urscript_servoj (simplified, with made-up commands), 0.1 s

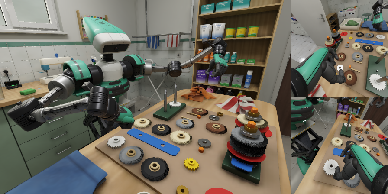R joints 74 56 -52 92 121 -101 -40, 426 -215 104, -42 1 -91, 1 100 0, 23, tips 16 20 108, 17 72 107, 7 43 74, -10 40 66, -21 39 59. L joints 88 47 -35 60 98 -103 -17, 566 311 231, -27 -32 -91, -74 67 -1, 24, tips 17 -20 106, 17 -74 108, 6 -44 74, -10 -40 66, -21 -39 60. Torso joints 215. Base. Camera 859 -482 413, -66 66 -35, 71 70 -3
right: servoj([1.2886, 0.9733, -0.9062, 1.5974, 2.1074, -1.7706, -0.7034])
right: rq_move(195)
right: set_thumb([0.016, 0.020, 0.108])
right: set_index([0.017, 0.072, 0.107])
right: set_middle([0.007, 0.043, 0.074])
right: set_ring([-0.010, 0.040, 0.066])
right: set_little([-0.021, 0.039, 0.059])
left: servoj([1.5377, 0.8155, -0.6194, 1.0465, 1.7110, -1.7950, -0.3030])
left: rq_move(192)
left: set_thumb([0.017, -0.020, 0.106])
left: set_index([0.017, -0.074, 0.108])
left: set_middle([0.006, -0.044, 0.074])
left: set_ring([-0.010, -0.040, 0.066])
left: set_little([-0.021, -0.039, 0.060])
set_torso([0.215])
set_base([0.000, 0.000, 0.0000])

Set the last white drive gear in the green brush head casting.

right: servoj([1.2703, 0.9061, -0.9376, 1.5475, 2.0600, -1.8240, -0.8327])
right: rq_move(183)
right: set_thumb([0.016, 0.018, 0.107])
right: set_index([0.016, 0.075, 0.108])
right: set_middle([0.006, 0.044, 0.074])
left: rq_move(191)
left: set_ring([-0.010, -0.041, 0.065])
